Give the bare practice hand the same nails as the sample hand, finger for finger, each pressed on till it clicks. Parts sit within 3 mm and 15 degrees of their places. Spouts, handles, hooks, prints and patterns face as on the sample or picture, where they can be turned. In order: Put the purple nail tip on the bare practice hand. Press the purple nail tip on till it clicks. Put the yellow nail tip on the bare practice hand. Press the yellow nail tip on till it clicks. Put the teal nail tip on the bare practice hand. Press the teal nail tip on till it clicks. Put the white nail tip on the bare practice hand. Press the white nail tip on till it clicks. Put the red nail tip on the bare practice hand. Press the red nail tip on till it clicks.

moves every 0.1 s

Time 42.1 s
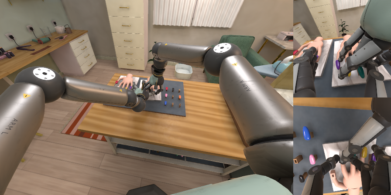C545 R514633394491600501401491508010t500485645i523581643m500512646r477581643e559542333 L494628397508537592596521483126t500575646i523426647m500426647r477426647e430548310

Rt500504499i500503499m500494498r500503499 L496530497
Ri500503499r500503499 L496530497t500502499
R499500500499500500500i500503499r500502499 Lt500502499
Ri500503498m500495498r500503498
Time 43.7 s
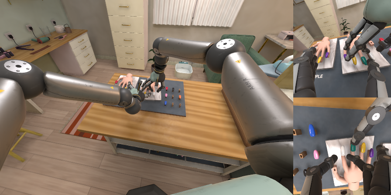C545 R516627395490600500401490508023t500479645i523591638m500519647r477592637e560539332 L485621385505540591594530482126t500576645i523426647m500426647r477426647e422542306

R528490520501504503500i500511491r500511492 L456498481
R539496526501505504500i500509493r500507494 L464499486
R542502529501505505500r500503497 L477500491
R539509527501505504500r500502498e484520503 L490499496
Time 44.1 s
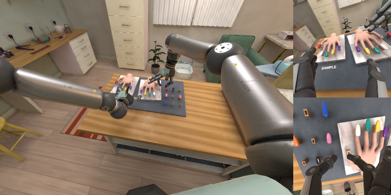C545 R532626407484599502403484516024t500478645i523602630m500520647r477598633e561542332 L472621380505540592593530482126t500576645i523426647m500426647r477426647e411535302

R530512520501503502500i500501499
R519510512
R509506505r500505495 L500500498
Rr500506495
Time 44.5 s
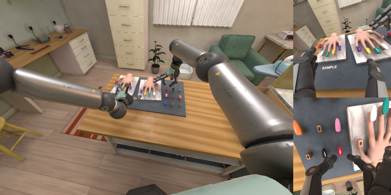C545 R540631413483599503403483517024t500478645i523602629m500520647r477597634e555549332 L472621380505540591593530482126t500576645i523426647m500426647r477426647e411535301

hold
Rr500504496
Rr500502498
hold
hold
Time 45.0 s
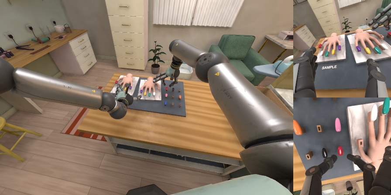C545 R540631413483599503403483517024t500478645i523602629m500520647r477602630e555549332 L472621380505540591593530482126t500576645i523426647m500426647r477426647e411535301

R500499495
hold
hold
hold
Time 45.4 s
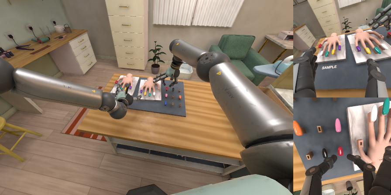C545 R540631413483599503403483517024t500478645i523602629m500520647r477602630e555549332 L472621380505540591593530482126t500576645i523426647m500426647r477426647e411535301

R499504497500500501500
R499508497
R500511497
R500511497t500503500m500497500
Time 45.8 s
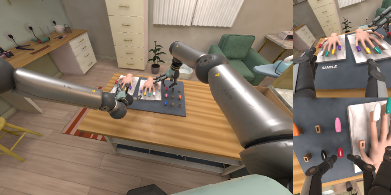C545 R539634413482598503403482517024t500478645i523602629m500520647r477602630e555551332 L472621380505540591593530482126t500576645i523426647m500426647r477426647e411535301

R500510496t500506500m500494500
R499507497
R500504497t500504499i500499501m500495498
Rt500507498i500495504m500490496r500495504
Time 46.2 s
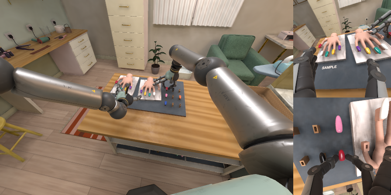C545 R539638413482598503403482517015t500483645i523602629m500515647r477602630e555553332 L472621380505540591593530482126t500576645i523426647m500426647r477426647e411535301

Rt500502500i500500499m500499500r500501500
Rt500501500i500501499m500499500
R500500497t500504499i500501499m500494498r500501500
Rt500505498i500497503m500490496r500494505
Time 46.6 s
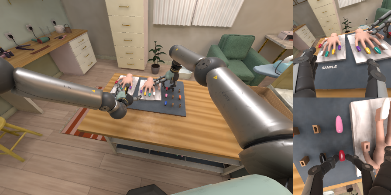C545 R539638413482598503403482517014t500483645i523602630m500515647r477602630e555553333 L472621380505540591593530482126t500576645i523426647m500426647r477426647e411535301

Ri500494505m500492497r500494505
Ri500494505r500494505
R500497496i500494505r500494505
R500493496i500493505m500491497r500493505 L501499500
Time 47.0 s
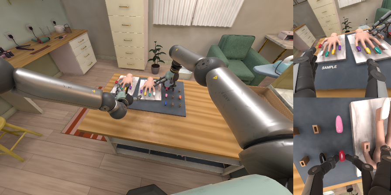C545 R539638413482598503403482517013t500484645i523595635m500514646r477595636e555553333 L472621380505540591593530482126t500576645i523426647m500426647r477426647e411535301

R500487497t500505498i500493504r500496503 L507499504
R498481496i500494504 L515499509
R490477494501498500500i500493504r500498501 L528499519
R480478492500495500500i500494504r500499501 L539499526
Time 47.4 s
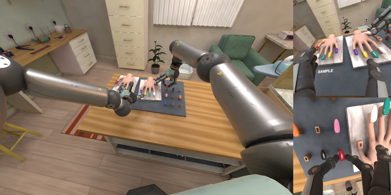C545 R538631412482598503403482516012t500484645i523587640m500514646r477590639e556548332 L479621385505540591594530482126t500576645i523426647m500426647r477426647e416538304

R472487490500494500500 L544499529e537522513
R467497488500494500500r500499501 L542499528
R473503490500496500500i500499500r500501499 L532499521
R483504492500498500500 L521498513
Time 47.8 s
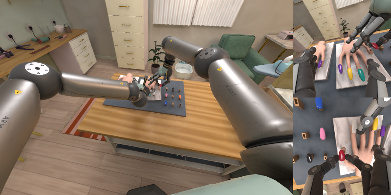C545 R525628409482598502402482508012t500484645i523583643m500514646r477590640e552545332 L496621397505540591593531482126t500576645i523426647m500426647r477426647e431545308

R493503494 L509498505
hold
hold
hold
L499499499
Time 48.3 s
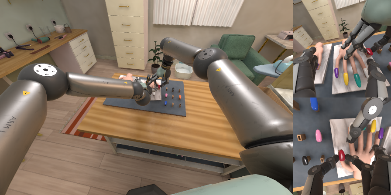C545 R524629408482598501402482507012t500484645i523583643m500514646r477587641e551545332 L498621399505540591593530482126t500576645i523426647m500426647r477426647e434546309

hold
L502499504
R500500497500501500500 L506499513
R500502497 L510500519
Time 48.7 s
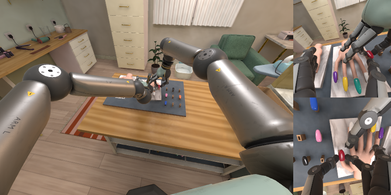C545 R524629409482598501402482508012t500484645i523583643m500514646r477587641e551546332 L500621403505540592593531482126t500576645i523426647m500426647r477426647e436547309

R500504497 L511501522
R500503497 L509501519
L506502513
R499500497 L502503506
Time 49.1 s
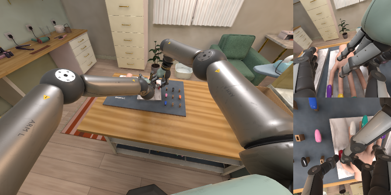C545 R524631409482598501402482508012t500484645i523583643m500514646r477587641e551547332 L504622411505540591593530482126t500576645i523426647m500426647r477426647e443550309

R499501496 L500505501
L498508499
R500501497 L498510498
R499501497 L497513498
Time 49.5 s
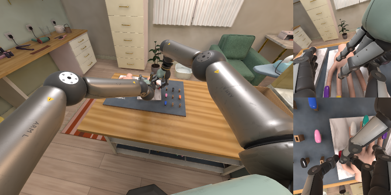C545 R524632409482598501402482508012t500483645i523583643m500513646r477587641e551547332 L504624412506539592594529482126t500576645i523426647m500426647r477426647e444552309

R499501497500500499500 L496516497
R499501497500500498500 L496518497
L495522496499501504500
R499500498500500499500i500501500m500493498 L495525497
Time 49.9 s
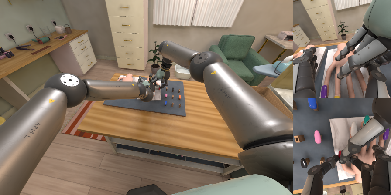C545 R524632409484599502402484508012t500483645i523583643m500513646r477587641e549548333 L504627412508538592595524482126t500577644i523426647m500426647r477426647e444554310

R499501498499500498500i500501499m500494498r500505497 L495527497t500499501
Rt500505499i500501499 L495529497
R499500499500500498500i500502499r500505497 L495531496t500498501
Ri500503499m500495498 L496531496
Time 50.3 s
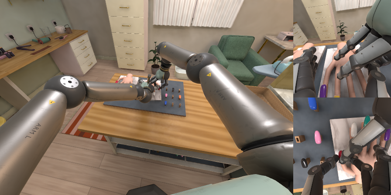C545 R524633410487599502401486508012t500483645i523585642m500513646r477592638e547549333 L503628413510537593597518482126t500577644i523426647m500426647r477426647e442556311

Rt500504499i500503498m500496499r500502498
Rt500503499i500504498m500497499r500503497 Lt500497501
Ri500506496m500498499r500505496 L497529496t500496502
Rt500502499i500507496m500498499r500507495
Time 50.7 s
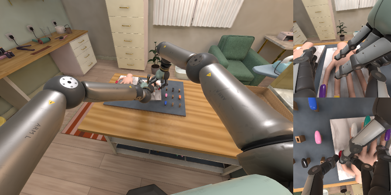C545 R524632410487599502401487508013t500483645i523590639m500514647r477591638e546549334 L503628413511537592597517482126t500577644i523426647m500426647r477426647e442556311

Rt500501500i500501499m500499500r500504498 L498523496
Rt500501500i500496502m500499500r500498501 L499514497t500495502
Rt500499500i500495503m500500499 L500506497
Rm500501500r500499501 L501499498t500495502
